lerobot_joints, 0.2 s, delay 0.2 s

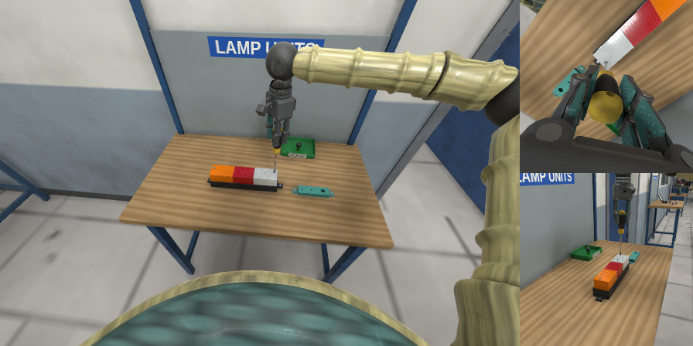R joints 107 30 84 106 -75 -89 135, 674 7 254, 0 0 -100, 86 51 0, 32. Torso joints 668. Camera 129 8 656, 68 7 -73, 10 -99 0
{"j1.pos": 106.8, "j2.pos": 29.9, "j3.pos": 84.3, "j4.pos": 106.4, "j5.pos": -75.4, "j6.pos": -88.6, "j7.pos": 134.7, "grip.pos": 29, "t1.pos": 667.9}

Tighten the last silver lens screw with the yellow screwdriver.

{"j1.pos": 106.9, "j2.pos": 29.8, "j3.pos": 84.9, "j4.pos": 106.2, "j5.pos": -75.0, "j6.pos": -89.3, "j7.pos": 129.9, "grip.pos": 21, "t1.pos": 667.7}
